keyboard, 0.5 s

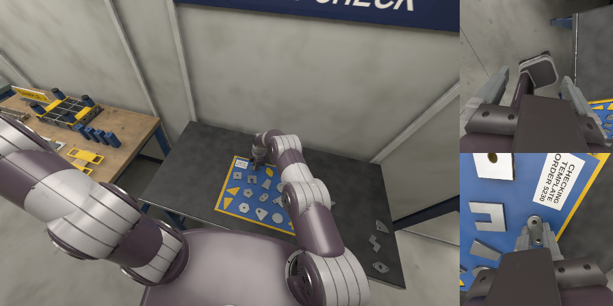R 143 848 538, 0 100 1, -21 -1 98, 23. L -426 680 210, 0 100 0, 65 0 76, 94. Base. Camera 875, 0 80 60, 100 0 0

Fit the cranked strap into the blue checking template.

R> r3 z10
